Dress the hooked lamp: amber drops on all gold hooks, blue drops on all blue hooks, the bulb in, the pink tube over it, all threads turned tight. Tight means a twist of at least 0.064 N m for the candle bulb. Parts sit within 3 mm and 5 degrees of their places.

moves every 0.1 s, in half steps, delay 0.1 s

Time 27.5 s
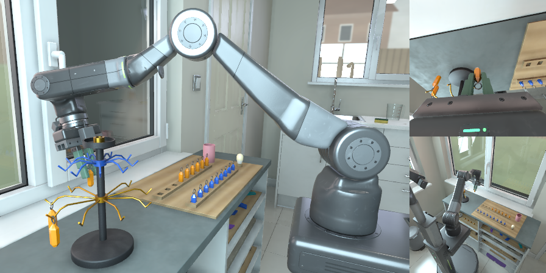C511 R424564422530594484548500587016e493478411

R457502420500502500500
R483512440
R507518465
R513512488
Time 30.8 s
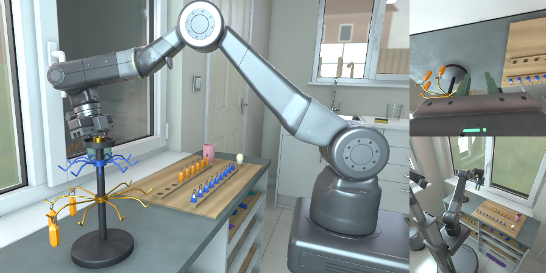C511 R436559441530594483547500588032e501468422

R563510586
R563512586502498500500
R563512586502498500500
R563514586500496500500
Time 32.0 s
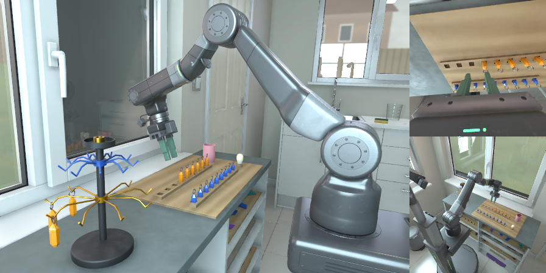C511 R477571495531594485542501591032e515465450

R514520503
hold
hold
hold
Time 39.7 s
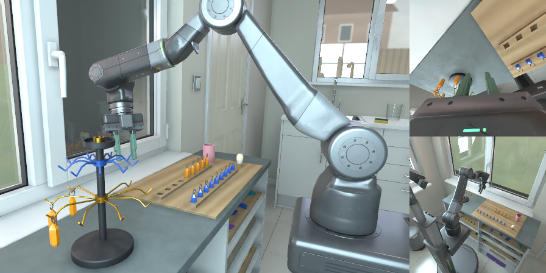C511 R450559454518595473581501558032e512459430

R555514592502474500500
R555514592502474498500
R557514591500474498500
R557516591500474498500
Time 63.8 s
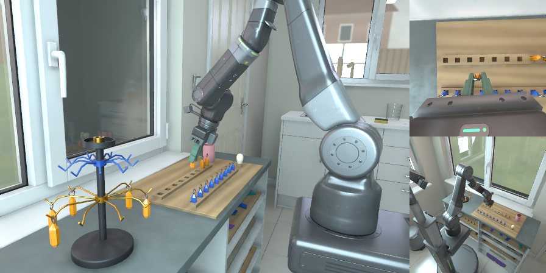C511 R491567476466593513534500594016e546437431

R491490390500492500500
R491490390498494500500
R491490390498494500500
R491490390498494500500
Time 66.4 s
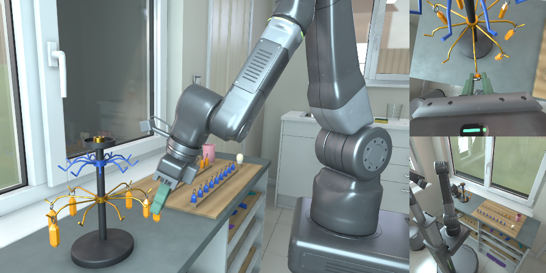C511 R477567388463593506517500599016e546435391

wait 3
R494508501
R485516503
R483518503
R485516503
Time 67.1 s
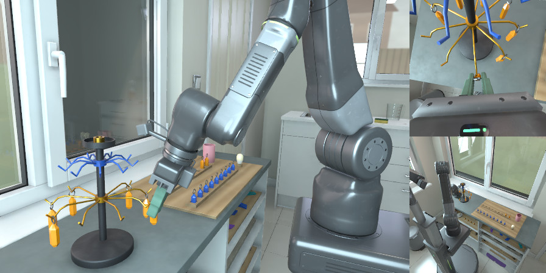C511 R474570388463593506517500599016e542437390

R487514504
R487514504500500500516
R489512502
R493508503
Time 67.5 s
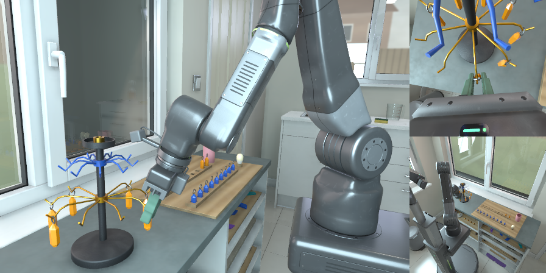C511 R471573388463593507517500599016e537439389

R498504502
hold
hold
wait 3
R512478500
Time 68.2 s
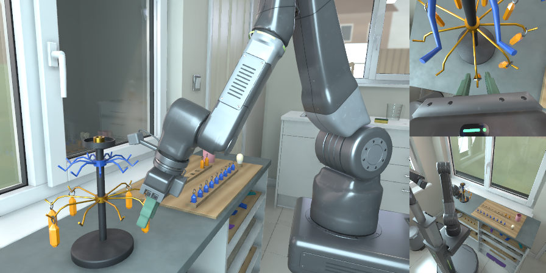C511 R471574389463593507517500599032e536440389

R527454499
R542430502
R550422514
R548442548500502500500
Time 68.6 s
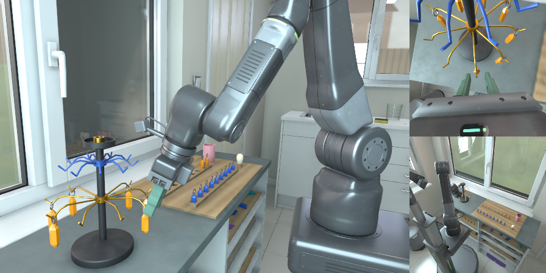C511 R477563389463593506517500599032e553432393

R538472587500506500500
R528492605500506500500
R525500609500506498500
R523504611500506498500
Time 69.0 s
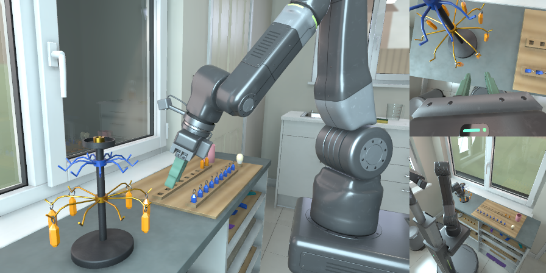C511 R485557407463593507520500598032e562429402

R521504610500506500500
R521506612502506500500
R521506612502508500500
R521508612
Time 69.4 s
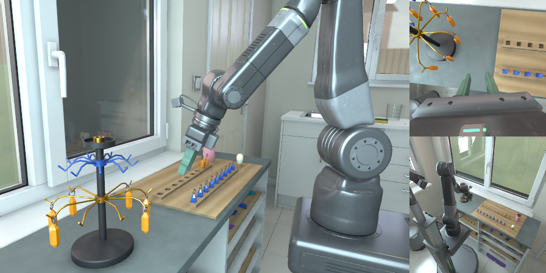C511 R489558430464593508524501597032e561429409

R521508612502506498500
R520510614502508498500
R518510614
R518510614502506500500
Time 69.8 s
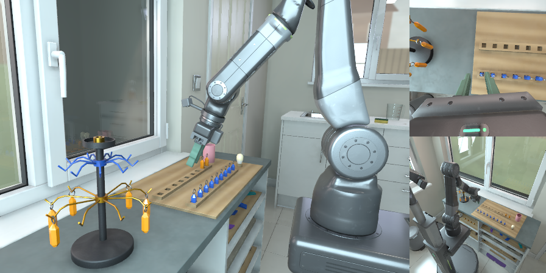C511 R494560457464593510529501596032e558431418

R521512612502508500500
R521512612502508498500
R521510612500506498500
R519510610500506500500
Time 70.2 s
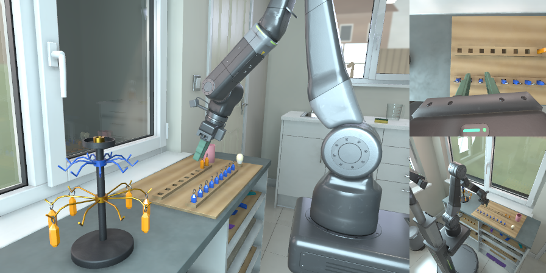C511 R498563478465593512533500594032e553434430

R519512610502506500500
R519512610502506500500
R519512608500506500500
R519514608500506500500
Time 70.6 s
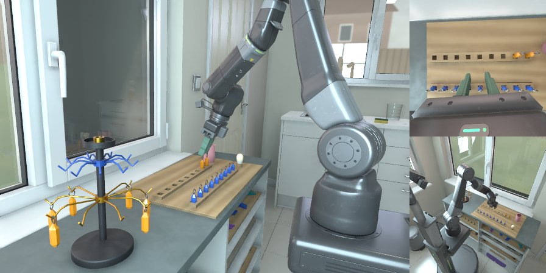C511 R502566505465593513537501593032e551439445

R518514605502506498500
R516518603502506498500
R512522594502506500500
R505528568
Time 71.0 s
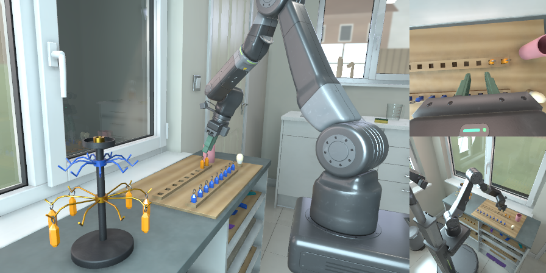C511 R505569525466593514540500591032e548447459

R497528538
R495518513
hold
hold
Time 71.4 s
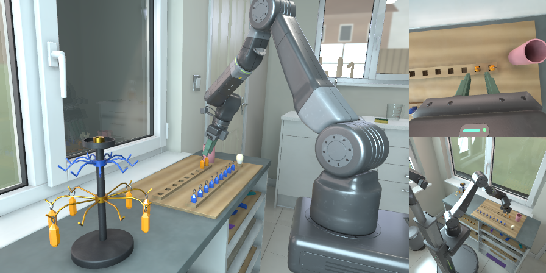C511 R505575533466593515541500591032e547451464

hold
R500498498
hold
R501498496
R501496494
hold
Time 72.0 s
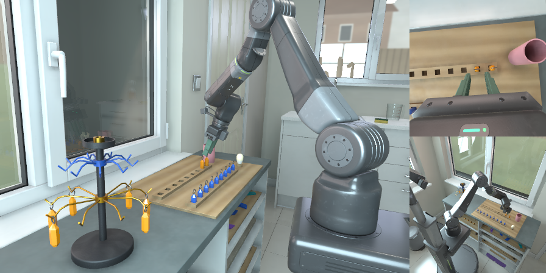C511 R505574533466593515541500591032e547451464

R501498496
hold
hold
R492522500
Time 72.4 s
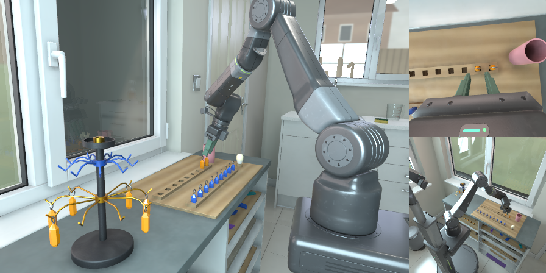C511 R505574533466593515541500591032e547451464

R483548505
R480554508500502500500
R482544507500502500468
R491526502
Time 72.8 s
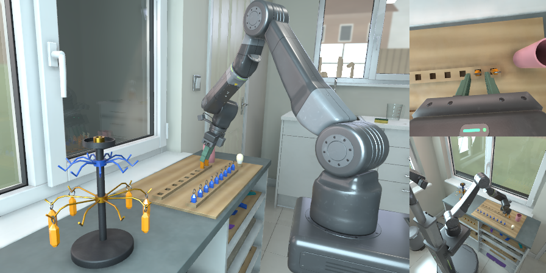C511 R501585535466593515542500591032e541458469

R498510500
R500500498
hold
hold
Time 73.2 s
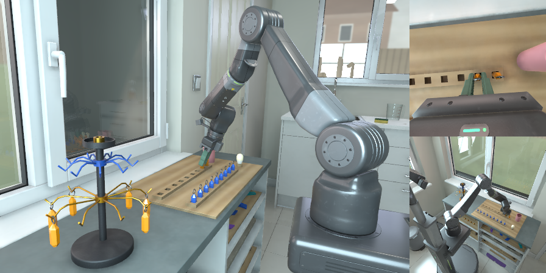C511 R500586535466593515542500591016e540459470

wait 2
R500480498
R502460492
R500440471
R496436446500502500500
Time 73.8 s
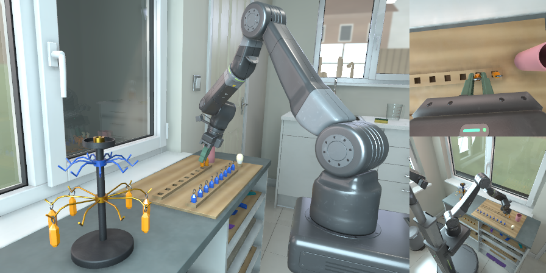C511 R500577531466593516543500591016e543454465

R494448417500506500500
R494466399500508500500
R491478390500506498500
R491484390498506498500
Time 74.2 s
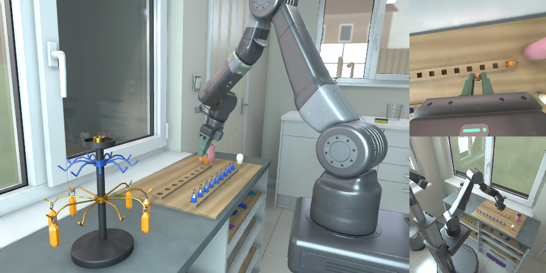C511 R498570510468593518547500588016e545444450

R491486390498508500500
R493486389498508500500
R493486389498506500500
R492486388500506500500
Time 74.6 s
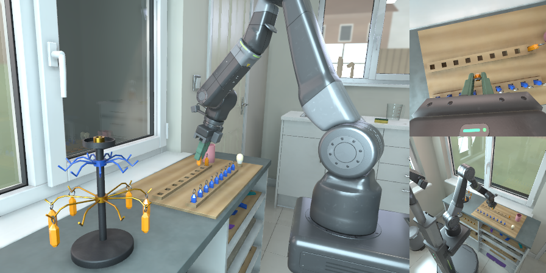C511 R497568489469593518551500586016e547437435

R491488390500508500500
R491490390498508500500
R491490390498508500500
R492490388498508500500
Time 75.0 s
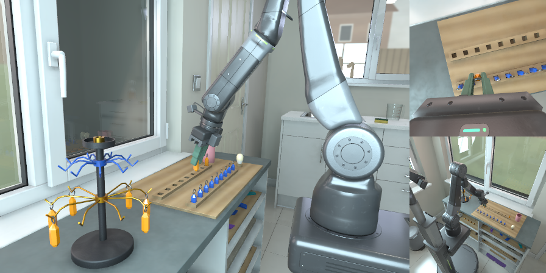C511 R494565462471594520557499582016e550433421

R492490388498508502500
R491492390498508502500
R491492390498508500500
R491494392498508500500
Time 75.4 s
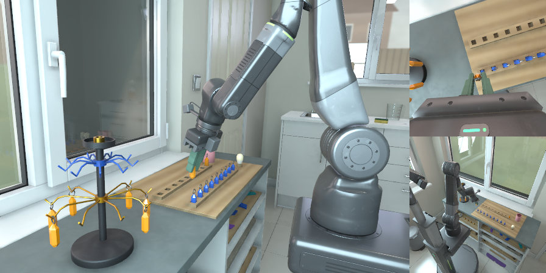C511 R492563441472594522561500580016e554431410

R489494392500508500500
R487492391498508500500
R487494389498508500500
R487494391498508500500
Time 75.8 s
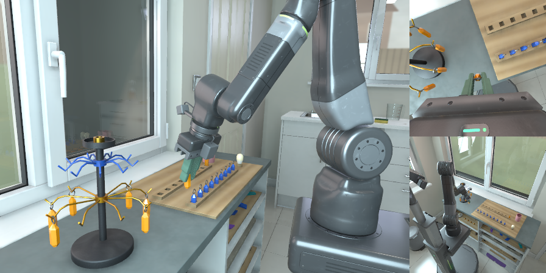C511 R490562417473594523565499576016e556431401

R485494391498510500500
R484496393498510500500
R481498392498508500500
R472498395500508500500
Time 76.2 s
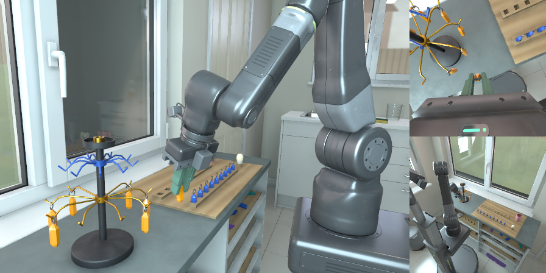C511 R486561394475594525570500572016e554432391

R461500398500510500500
R452506405500510500500
R439512419500508502500
R431518435501508504500
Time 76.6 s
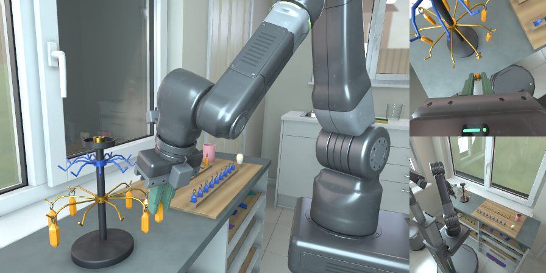C511 R476562373476593527574499567016e545438379

R441524468
R460524496500502502500
R482514509
hold
